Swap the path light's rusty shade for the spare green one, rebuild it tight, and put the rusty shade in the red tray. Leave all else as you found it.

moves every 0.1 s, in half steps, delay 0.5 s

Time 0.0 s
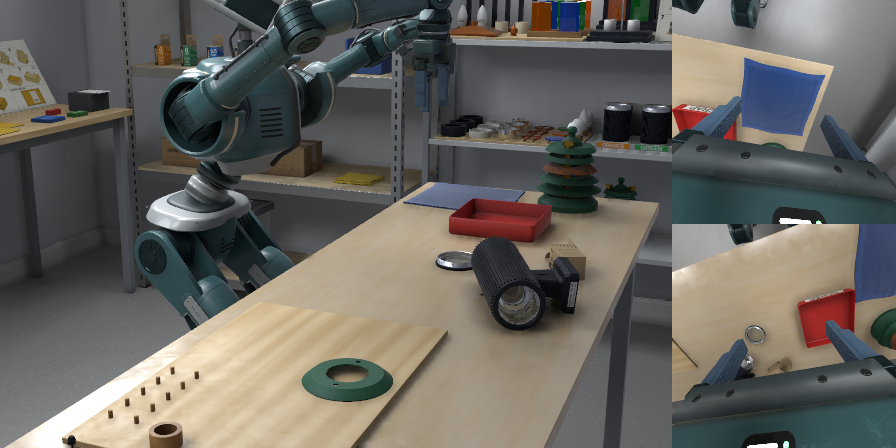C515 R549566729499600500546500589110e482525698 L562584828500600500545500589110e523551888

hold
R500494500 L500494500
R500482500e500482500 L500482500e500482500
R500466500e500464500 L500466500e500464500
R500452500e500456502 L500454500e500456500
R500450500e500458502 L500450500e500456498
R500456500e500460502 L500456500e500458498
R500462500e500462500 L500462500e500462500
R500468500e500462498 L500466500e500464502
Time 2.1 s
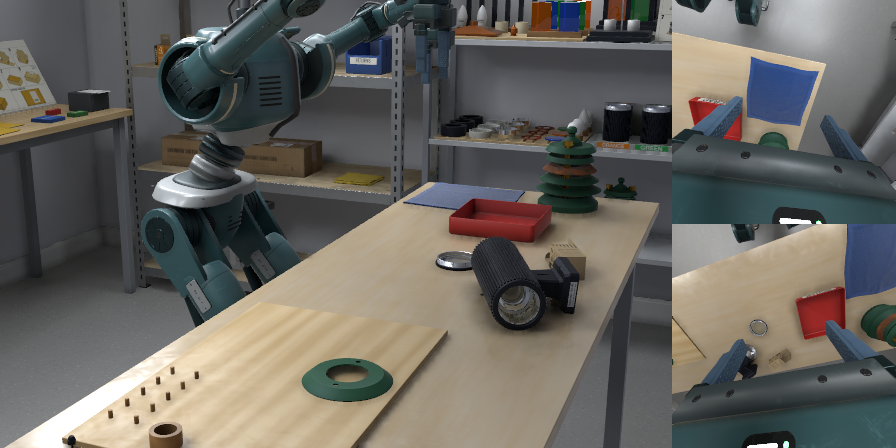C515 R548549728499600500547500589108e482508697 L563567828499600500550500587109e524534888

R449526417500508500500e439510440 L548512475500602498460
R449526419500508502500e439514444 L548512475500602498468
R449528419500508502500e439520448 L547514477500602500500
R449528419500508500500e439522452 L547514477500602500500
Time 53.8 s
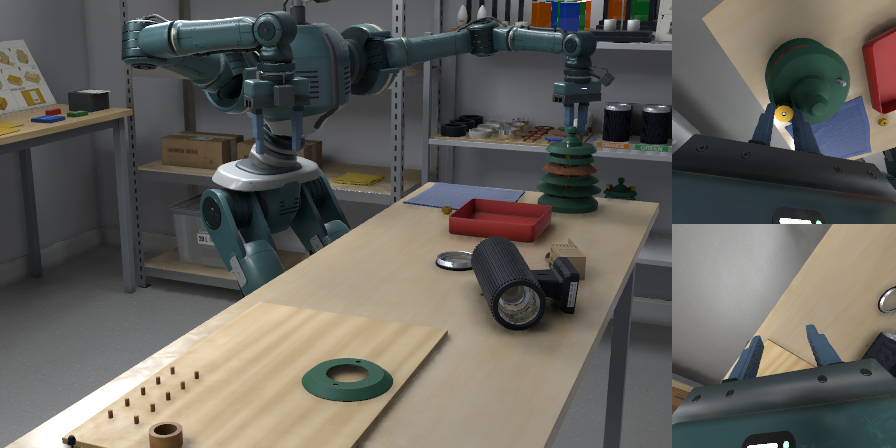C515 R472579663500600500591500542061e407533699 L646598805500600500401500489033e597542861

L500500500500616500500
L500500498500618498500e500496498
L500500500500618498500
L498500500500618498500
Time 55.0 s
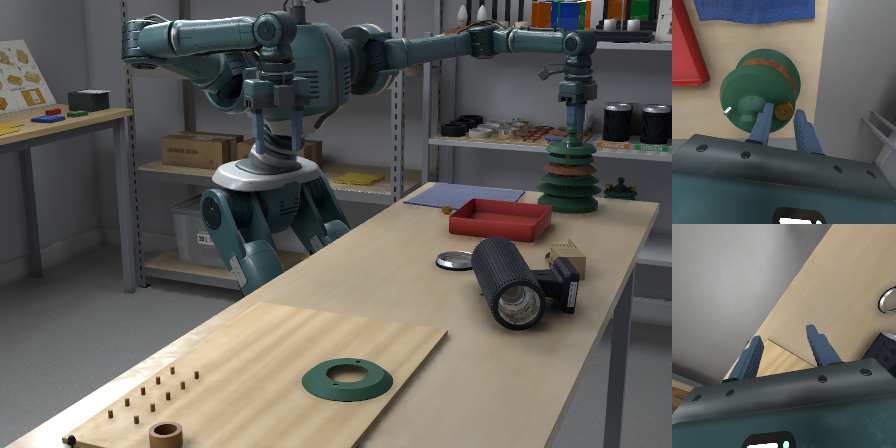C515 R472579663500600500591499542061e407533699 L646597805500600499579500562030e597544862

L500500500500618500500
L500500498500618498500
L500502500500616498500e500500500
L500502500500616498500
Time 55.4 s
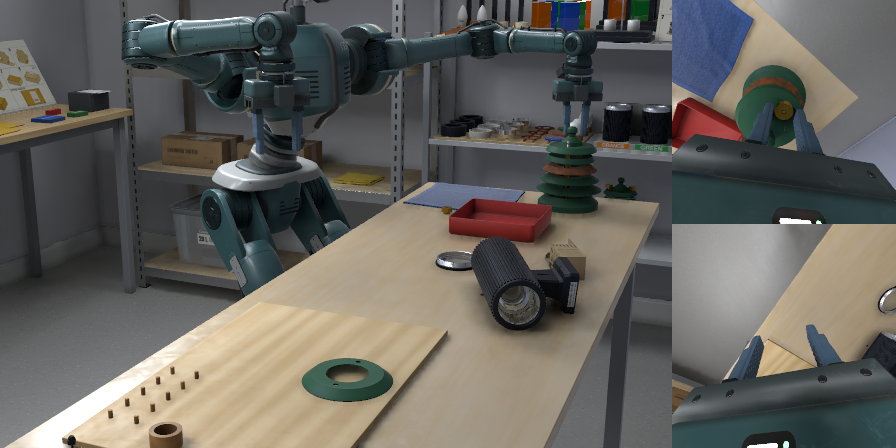C515 R472579663500600500591499542061e407533699 L646597805500600500597500477030e597545861

L500502500500616498500
L500504500500618498500
L500506500500610500500e500502500
L500504500500566500500
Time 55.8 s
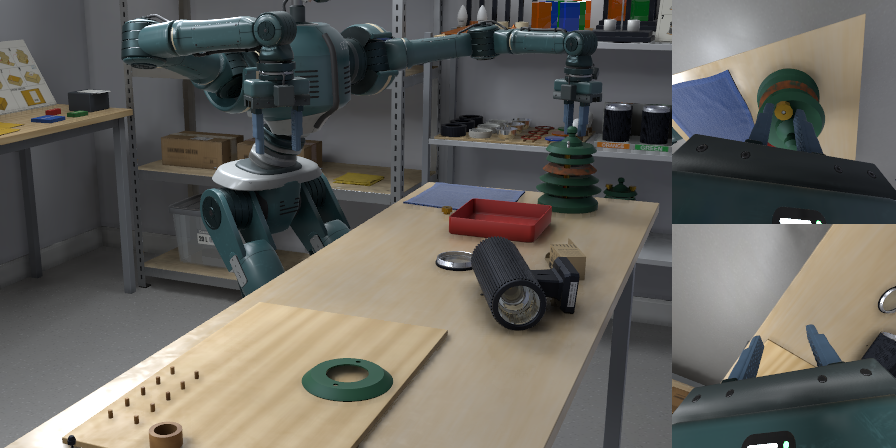C515 R472579663500600500591500542061e407533699 L646598805500600501532501405030e597545861

L500504500500522500500
hold
hold
L496504500502450502485
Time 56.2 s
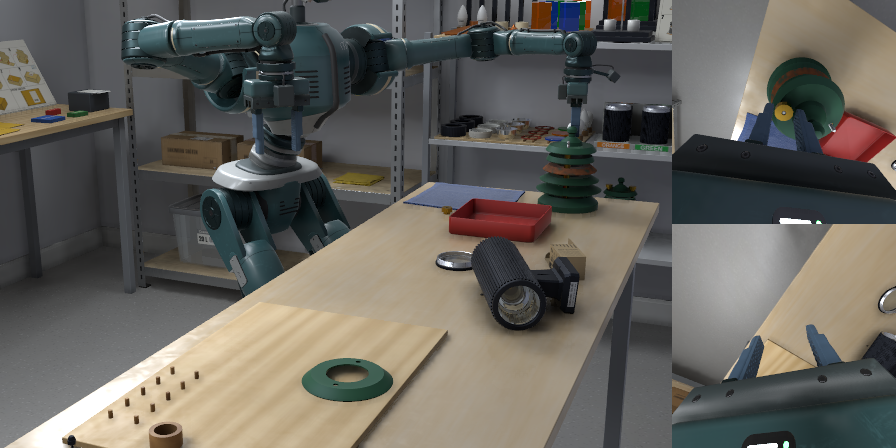C515 R472579663500600500591499542061e407533699 L646598805500600500448500415030e597545861

L496504500502400502500e500498498
L500502500500384502500
L500500500500382502500
L500500500500382502500e500494498
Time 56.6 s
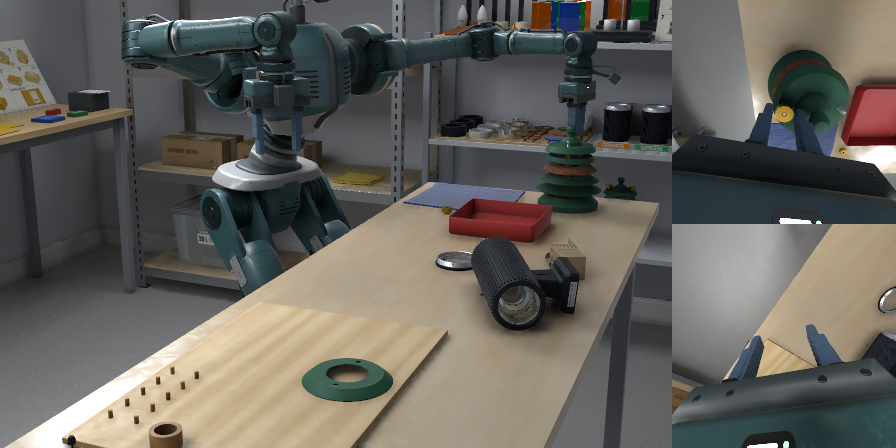C515 R472579663500600500591500542061e407533699 L646598805500600500440500420030e597545861

L500500500500382502500
L500500500500382502500
L500500500500382502500
L500500500502382502500e500494496
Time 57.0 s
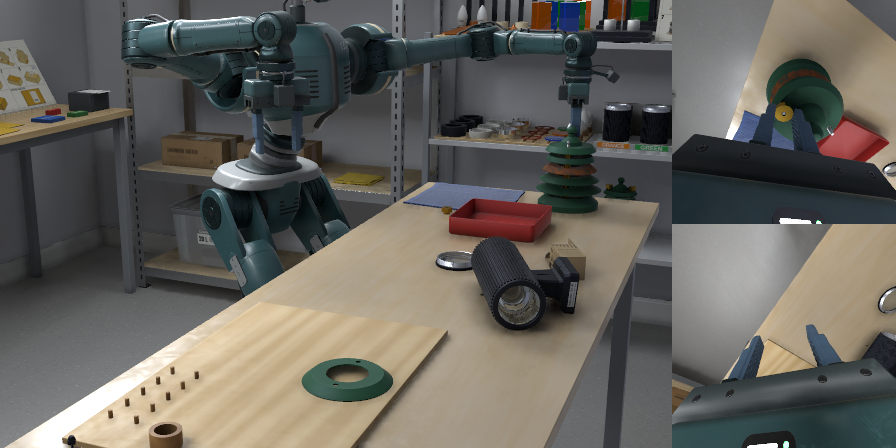C515 R472579663500600500591500542061e407533699 L646598805500600500506500400024e597545861

L500500500502384502500
L500500498500384502500
L500500498498382502500e500496500
L500500498498384502500
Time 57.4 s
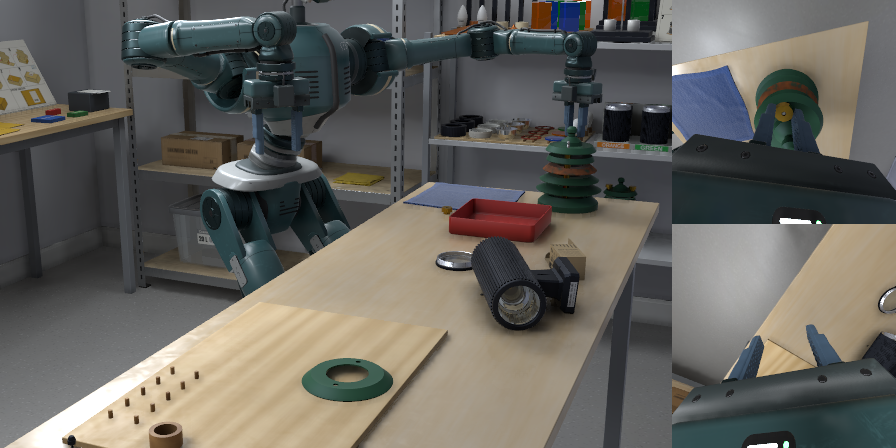C515 R472579663500600500591500542061e407533699 L646598805500600500582500443024e597545862

L500500500498382502500
L502500500498382502500e500496500
L502500500498382502500
L502500498498382502500
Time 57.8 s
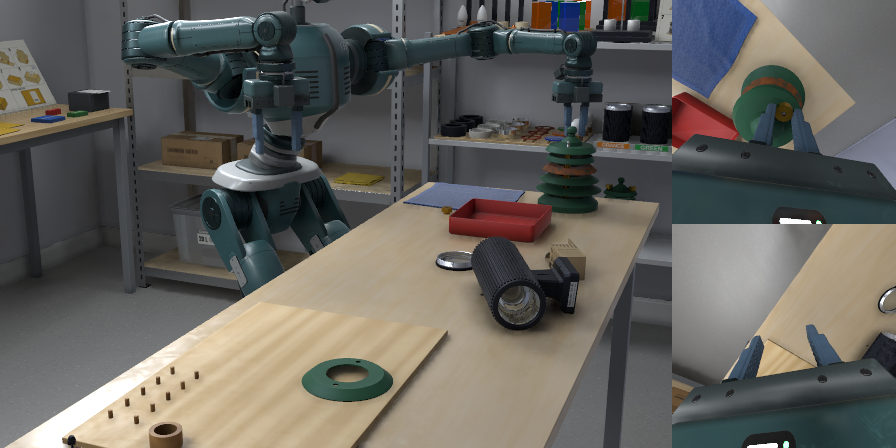C515 R472579663500600500591500542061e407533699 L646598805500600500592500538024e597544861

L502500500498382502500e500498500
L502500500498382500500
L502500500498382500500
L502500500498382500500e498494504
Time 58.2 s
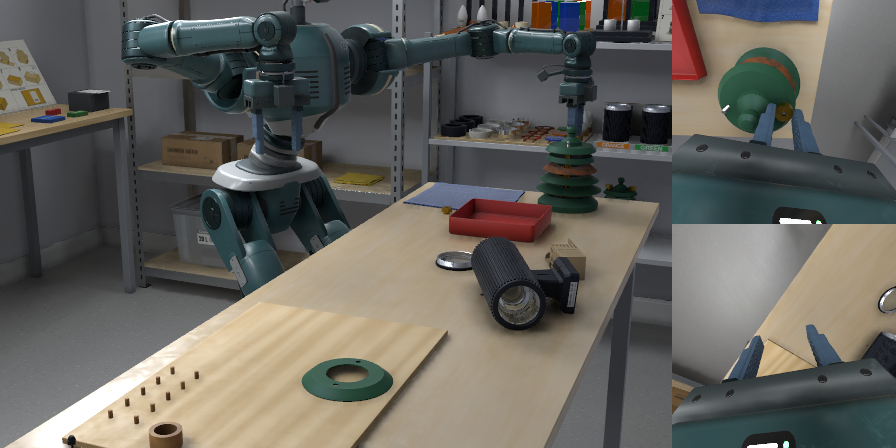C515 R472579663500600500591499542061e407533699 L646598805500600501527499596024e597543861

L502500500498382500500
L502500500500380500500
L502500500500382500500e500494498
L502500500500382500500
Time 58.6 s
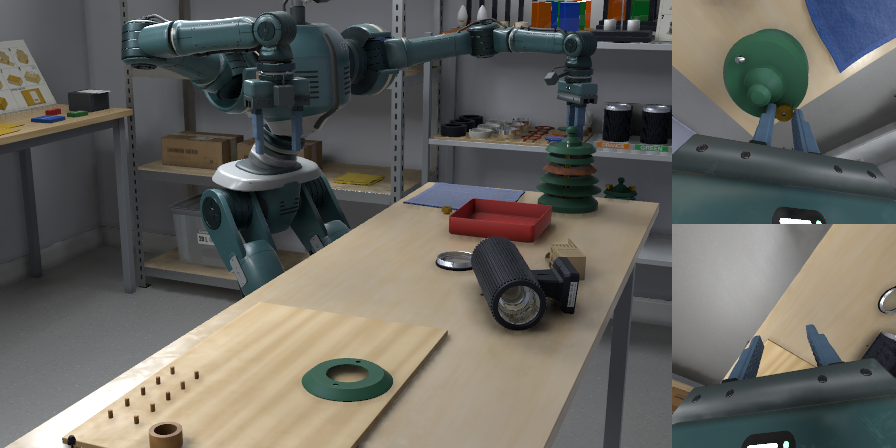C515 R472579663500600500591499542061e407533699 L646598805500600501451500587024e597543861

L500500500500392502500
L500500500500432502500
L500500500500478500500
L500500500500496500500
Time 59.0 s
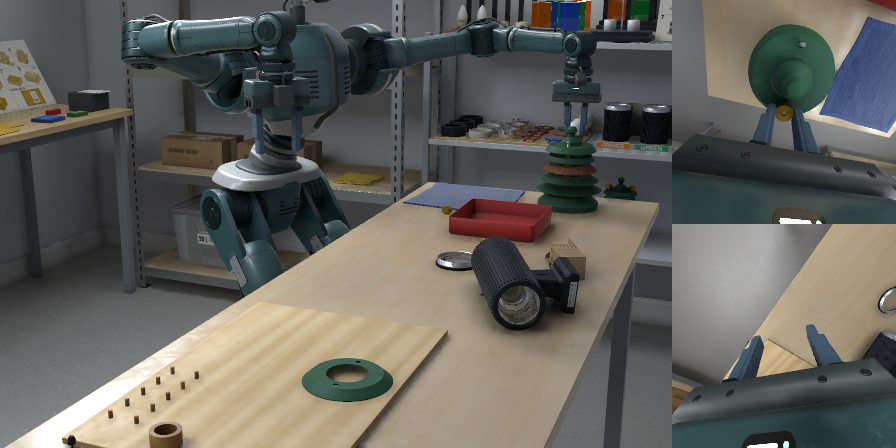C515 R472579663500600500591499542061e407533699 L646598805500600500401500515024e597542861

hold
L500500500500508500510
L500498500500550500506
L500498500500594498500e500496500
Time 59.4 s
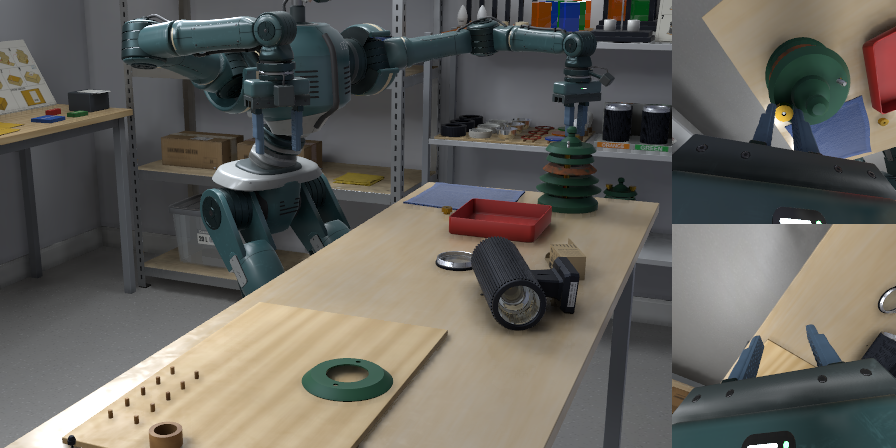C515 R472579663500600500591500542061e407533699 L646598805500600501411501454024e597542861

L500498500500614498500
L500496500500618500500
L500498502500616500500
L500500500500616498500e500500502
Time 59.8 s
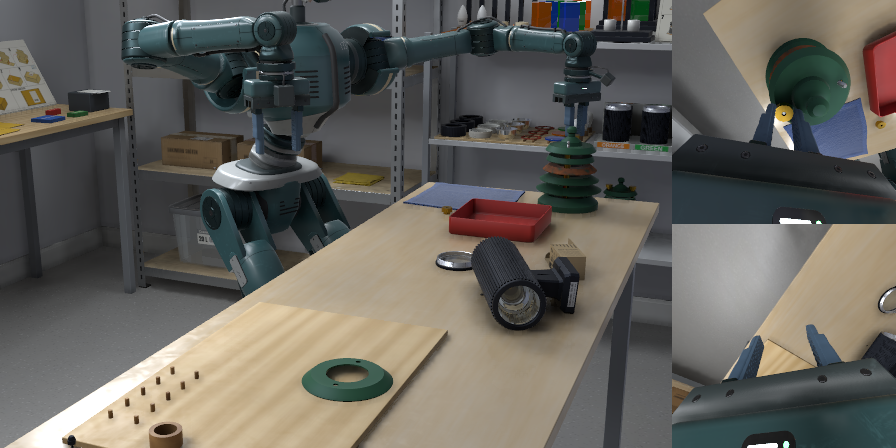C515 R472579663500600500591500542061e407533699 L646598805500600500408500460028e597542861

L500500500500618498500
L500500498500616500500
L500502500500618500500e500500498
L500500500500618498500
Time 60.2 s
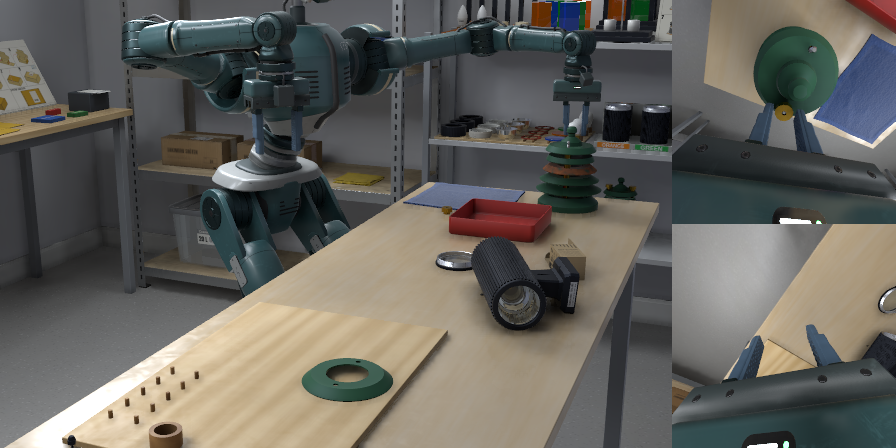C515 R472579663500600500591500542061e407533699 L646597805500600500415500553030e597543861

L500498500500618498500
L500500500500616498500
L500502500500618498500e500500500
L500502500500616498500
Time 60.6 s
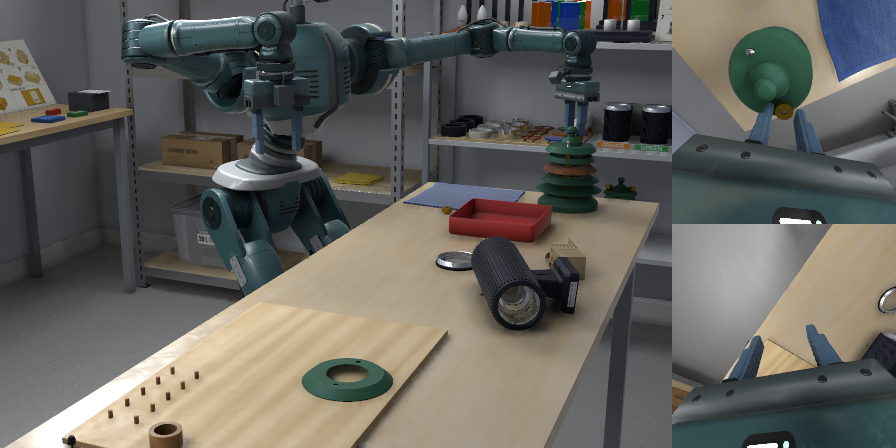C515 R472579663500600500591500542061e407533699 L646598805500600500489500599030e597543861

L500498498500616498500
L500500500502618500500e500502496
L500500502500616498500
L500500500500616498500e500498500
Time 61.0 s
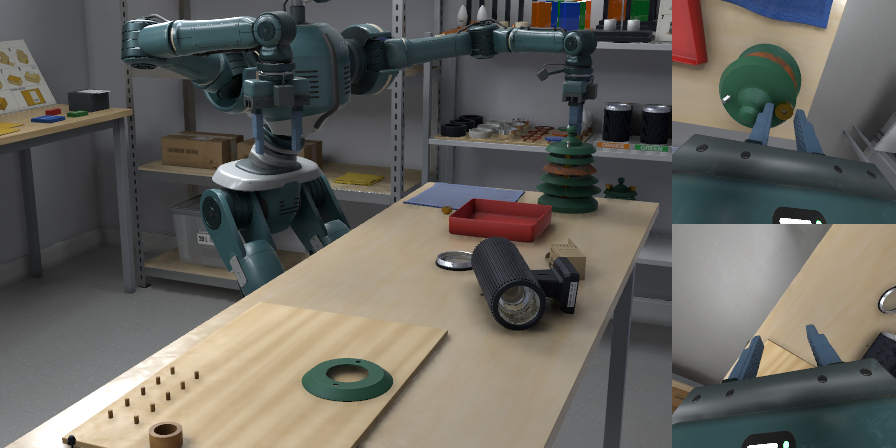C515 R472579663500600500591500542061e407533699 L646598805500600500571500570030e597544862

L500502500500618498500
L500500498500618498500
L500500502500616498500e502500498
L500500500500616498500
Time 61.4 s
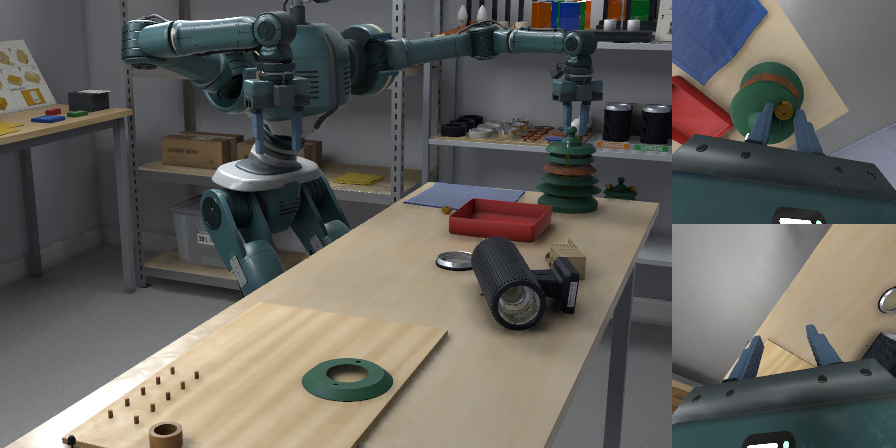C515 R472579663500600500591500542061e407533699 L646597805500600500599500488030e597544861

L500502500500620498500
L500504500502618500500
L500504500500616498500e500498500
L500504500500608498500
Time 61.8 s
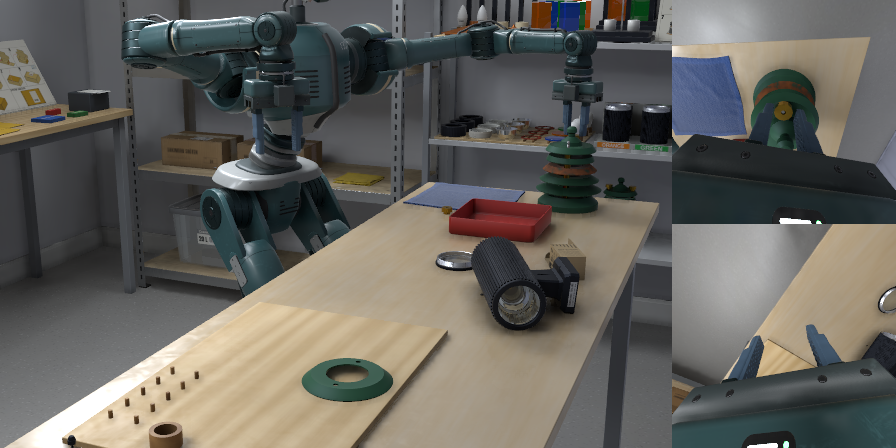C515 R472579663500600500591500542061e407533699 L646598805500600500562500422030e597545861

L498504502500568500500
L498502500500524500500
hold
L498504500
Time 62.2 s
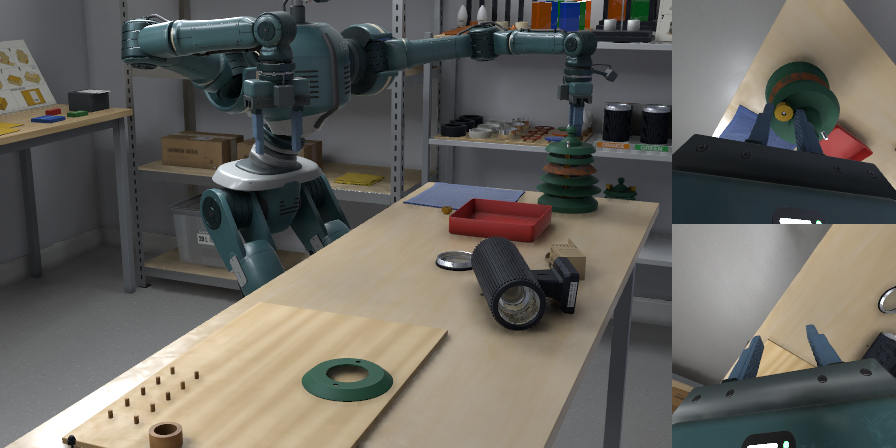C515 R472579663500600500591500542061e407533699 L646598805500600501477501403030e597545861

L498504500502490502484
L498504500500450502500
L500502500500406502500
L500502500500384502500e500494498
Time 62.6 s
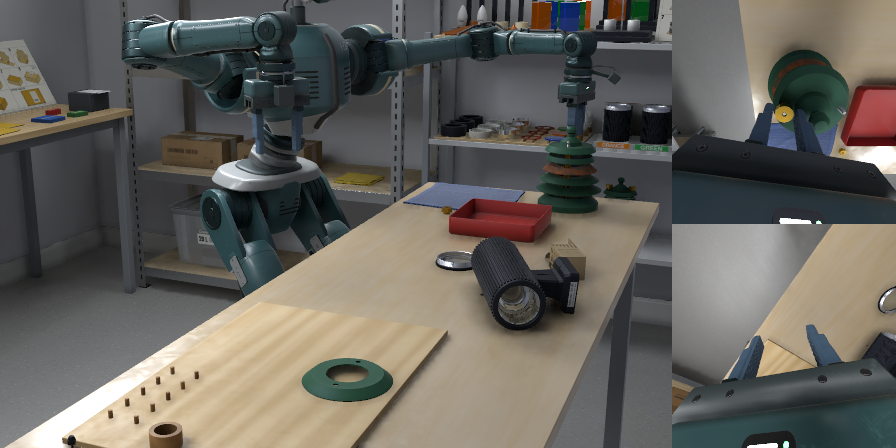C515 R472579663500600500591500542061e407533699 L646598805501600500439500421030e597545862

L500502500500380502500
L500502500500380502500
L500502500500384502500
L500502500500382502500e500496500
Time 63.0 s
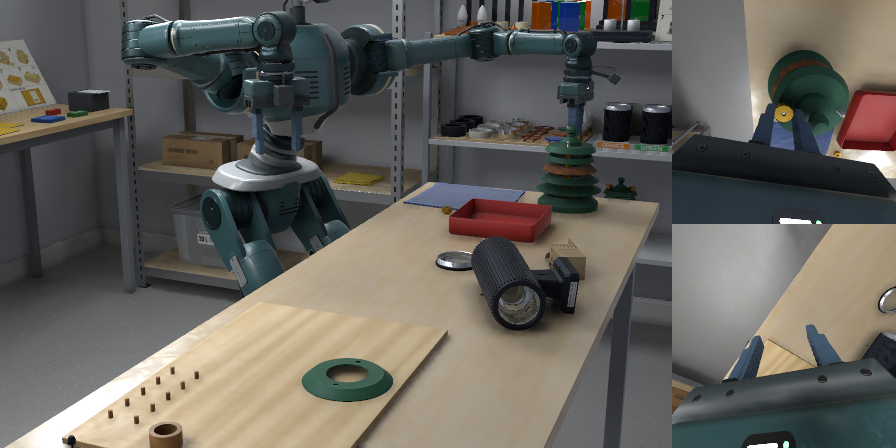C515 R472579663500600500591499542061e407533699 L646598805500600500461500408024e597546861

L500500500500382502500
L500500500500384502500
L500500498500384502500e500492496
L500500498500382502500
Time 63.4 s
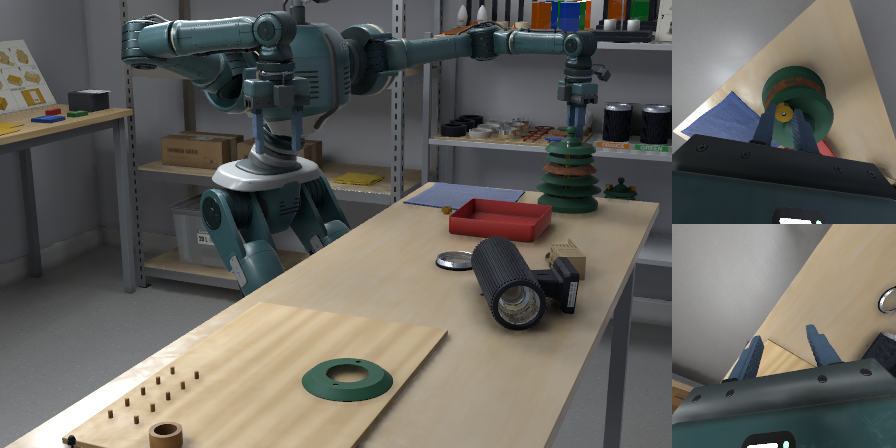C515 R472579663500600500591500542061e407533699 L646598805500600500549500413024e597545861

L500500498500384502500
L500500498498382502500
L500500498498382502500e500496500
L502500498498384502500
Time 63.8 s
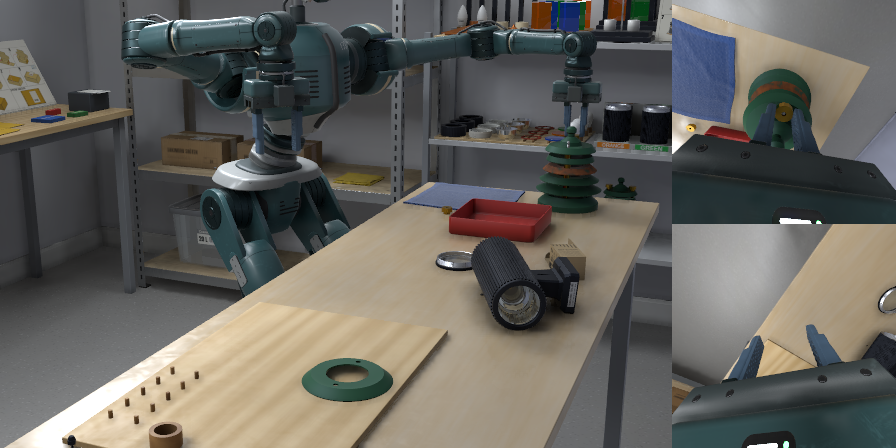C515 R472579663500600500591500542061e407533699 L646598805500600500600500495024e597544862

L502500498498384502500
L502500500498382502500e500496500
L502500500498382502500
L502500500498382500500
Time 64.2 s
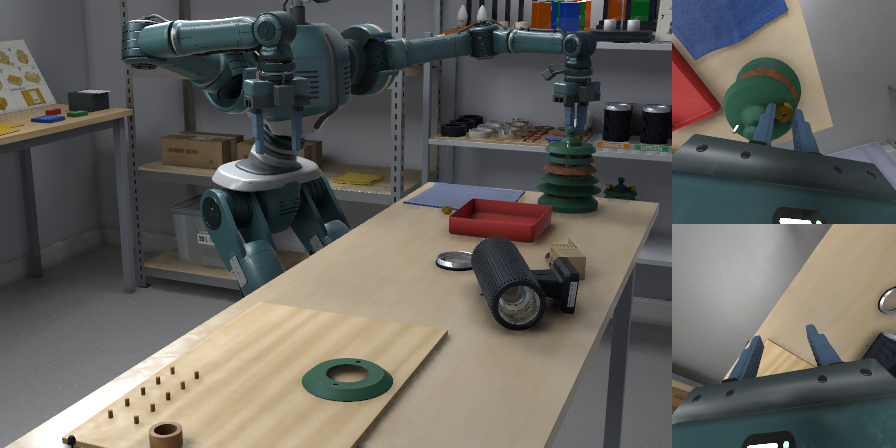C515 R472579663500600500591499542061e407533699 L646598805501600500574499568024e597544861

L502500500498382500500
L502500500498384500500e498494504
L502500500498384500500
L502500500500380500500
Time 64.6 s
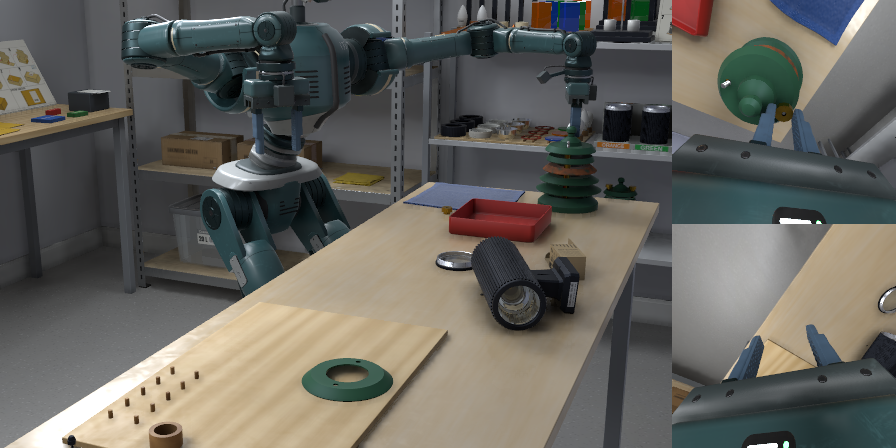C515 R472579663500600500591500542061e407533699 L646598805500600500494500600024e597543861

L502500500500382502500e500494496
L502500500500382502500
L502500500500390502500
L502500500500432500500
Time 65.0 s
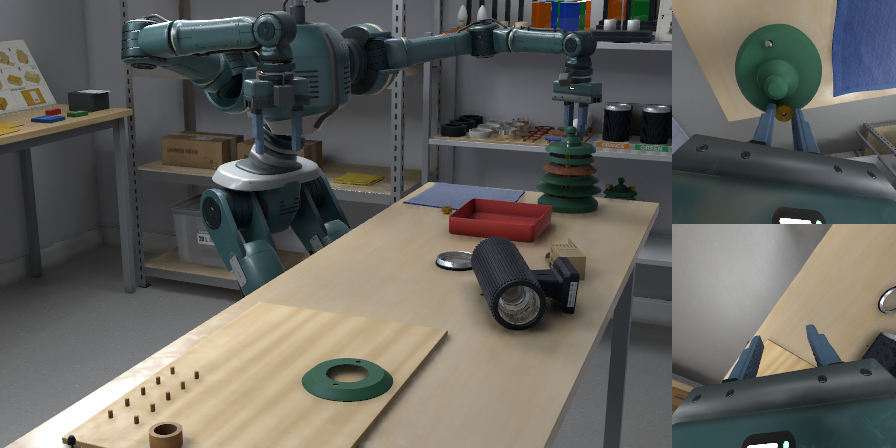C515 R472579663500600500591499542061e407533699 L646598805500600500412500548024e597542861

hold
hold
L500500500500500500500
hold
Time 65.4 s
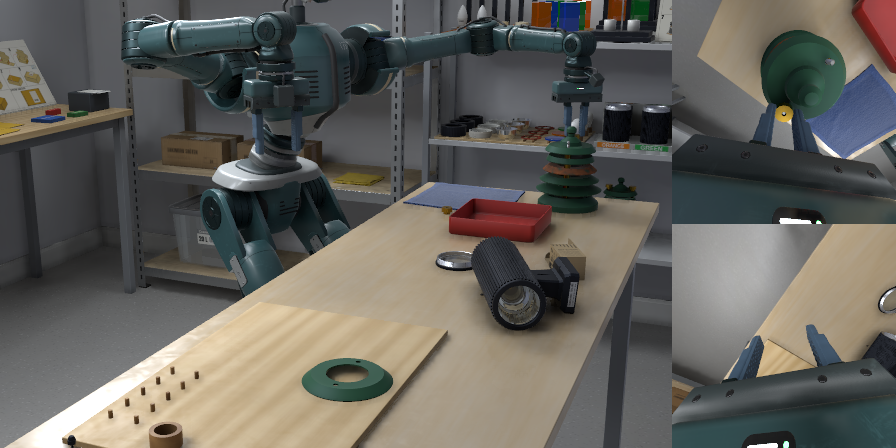C515 R472579663500600500591499542061e407533699 L646598805500600500404500472024e597542861

L500500500500508500510
L502498500500550500506
L500498500500594498500e500500502
L500498500500612498500
L500498502500616500500e500498500
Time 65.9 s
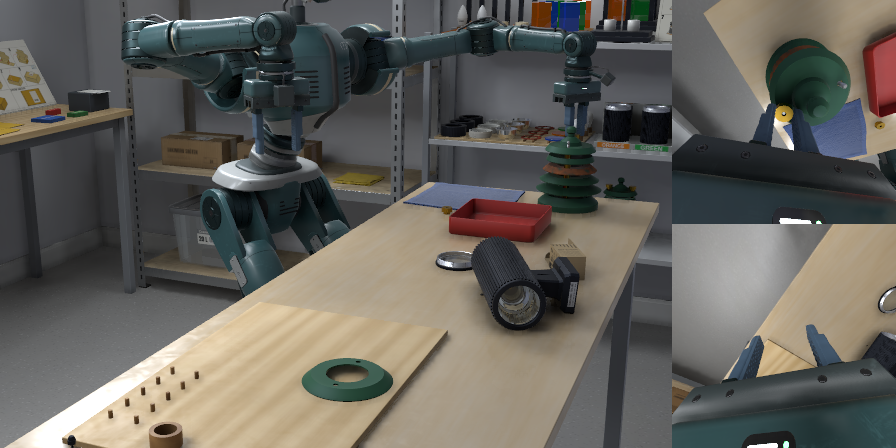C515 R472579663500600500591500542061e407533699 L646598805500600500411500454024e597542861

L500500500500620500500
L500500500500620498500
L500500500500618498500
L500500500500616498500e500498500
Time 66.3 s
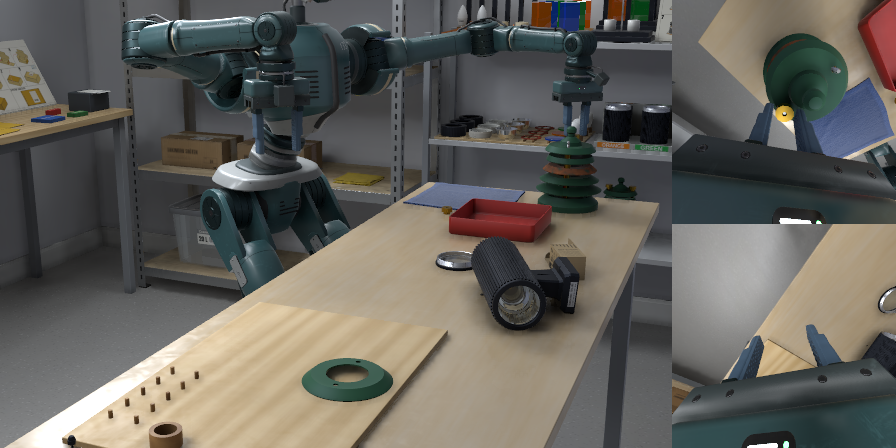C515 R472579663500600500591500542061e407533699 L646598805501600500400501500030e597542861

L500500500500616498500
L498498498500618500500
L498500500502618500500
L500500500500616498500e502498496
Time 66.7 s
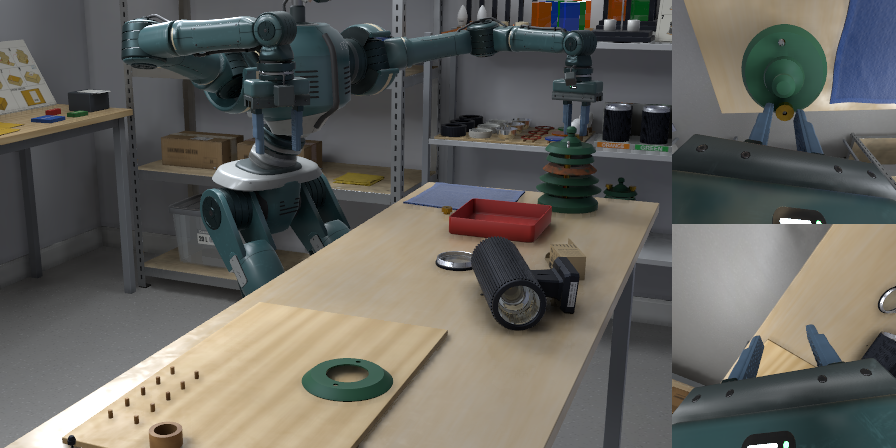C515 R472579663500600500591500542061e407533699 L646597805501600500439501579030e597543862

L500502500500618498500
L500500500500618498500
L500500500500618498500
L500500500500616498500e502498496
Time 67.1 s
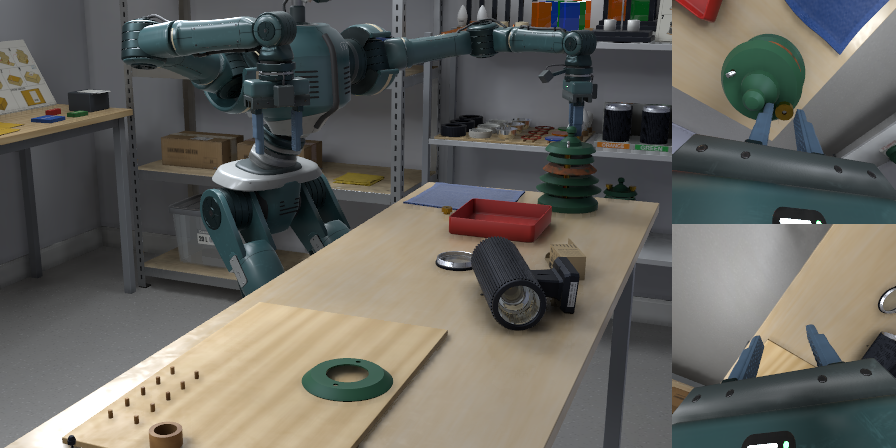C515 R472579663500600500591500542061e407533699 L646597805500600499522501597030e597544861

L500502500500616500500
L500500500500616498500
L500500502500618498500e500498500
L500500502500618498500
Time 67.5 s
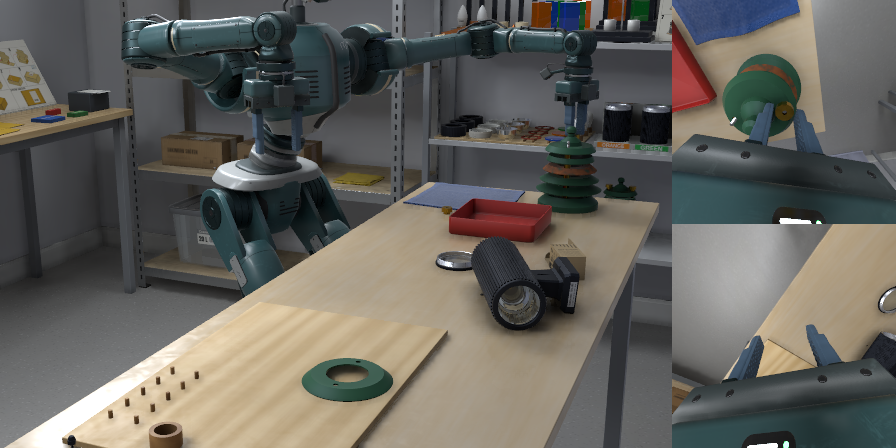C515 R472579663500600500591500542061e407533699 L646597805500600500595500532030e597544861

L500500500500618498500
L500502500500618498500
L500502500500618498500e502500498
L500502500500616498500
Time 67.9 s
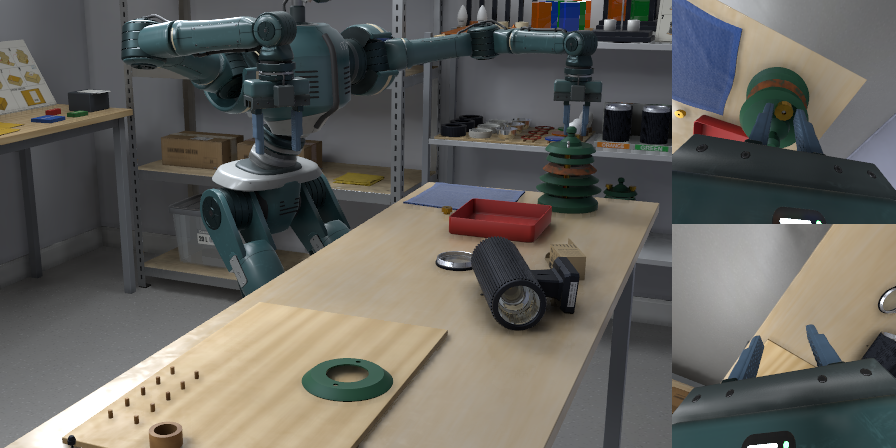C515 R472579663500600500591500542061e407533699 L646598805499600500584500446030e597544861

L500502498500618498500
L500506500502610500500e500498496
L500504500500568500500
L498502500500522500500
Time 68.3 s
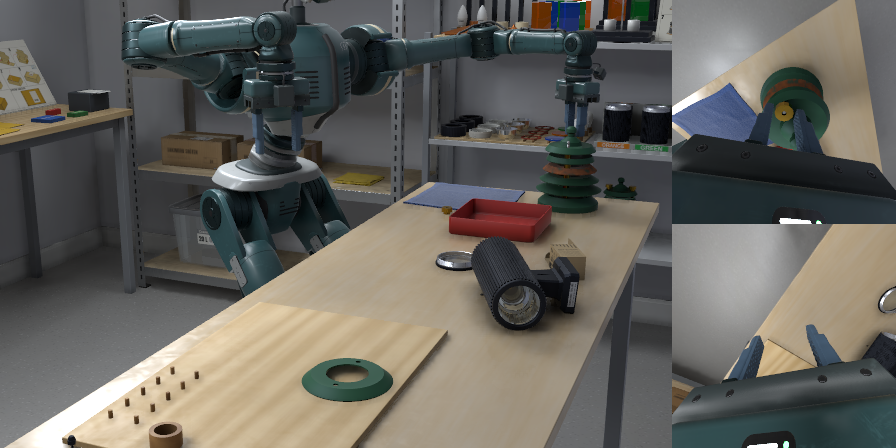C515 R472578663500600500591499542061e407533699 L646598805500600500511500401030e597545861

hold
hold
L498504500500450502484
L498504502500400502500
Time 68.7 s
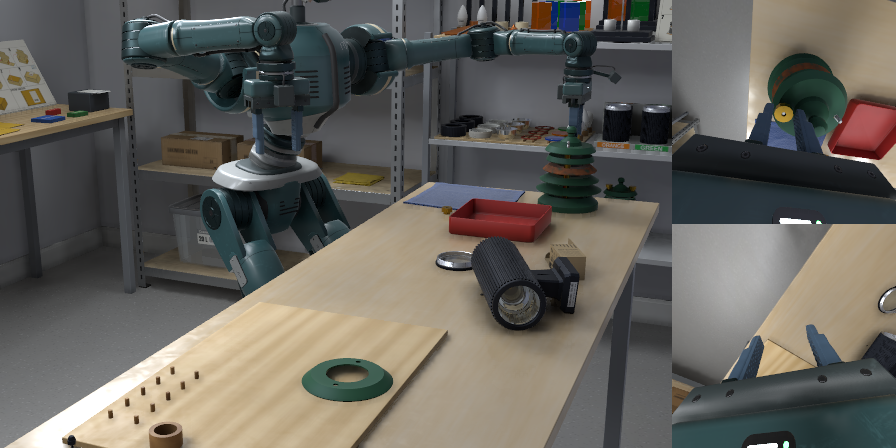C515 R472579663500600500591500542061e407533699 L646598805500600500443501418030e597545861

L500502500500386502500
L498502500500382502500e502496496
L498502500500382502500
L498502500500382502500
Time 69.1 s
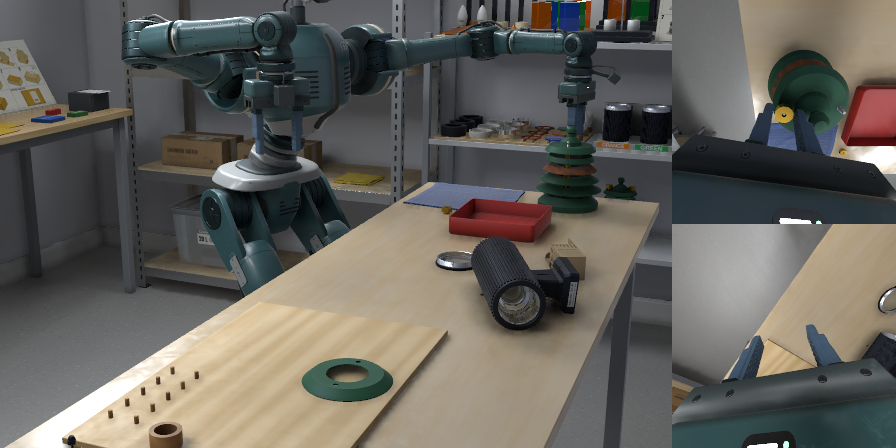C515 R472579663500600500591500542061e407533699 L646598805500600500444500417029e597545861

L498502500500382502500e500494498
L498502498500382502500
L500502498500384504500
L500502498498382504500
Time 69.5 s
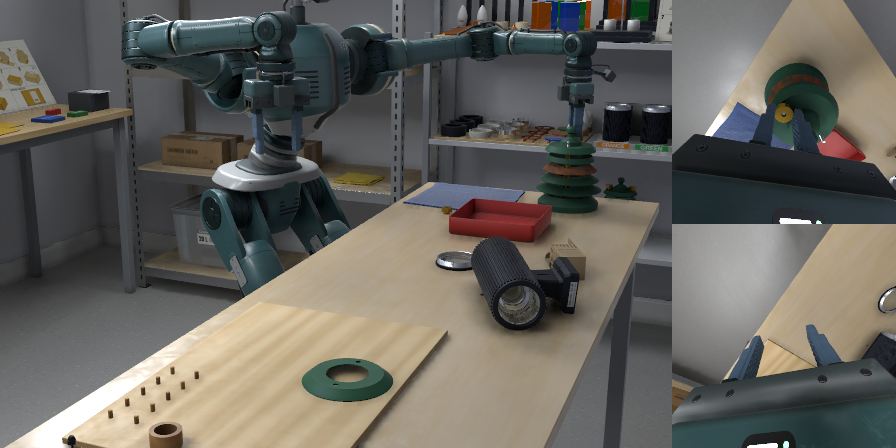C515 R472579663500600500591500542061e407533699 L646598805500600500539500408024e597545861

L500500498498384502500
L500500498500384502500e500494498
L500500498500382502500
L502500498498382502500
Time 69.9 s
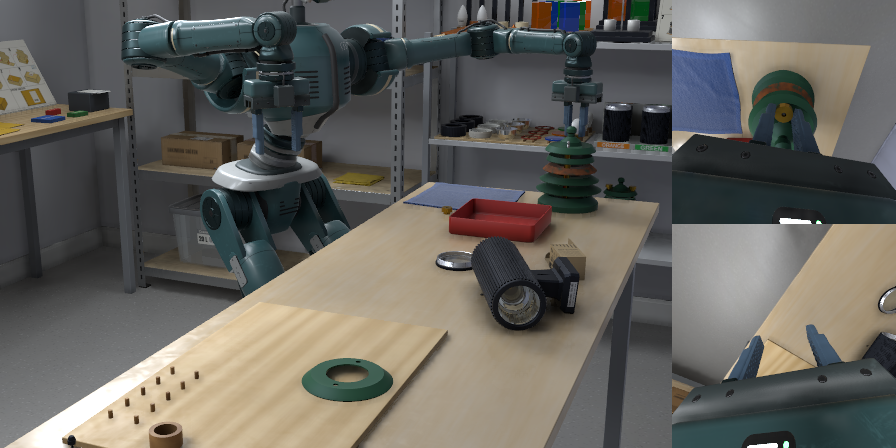C515 R472579663500600500591500542061e407533699 L646598805500600501593500463024e597544861

L502500498498382502500e498494502
L502500498498382502500
L502500498498384500500
L502500498498382500500
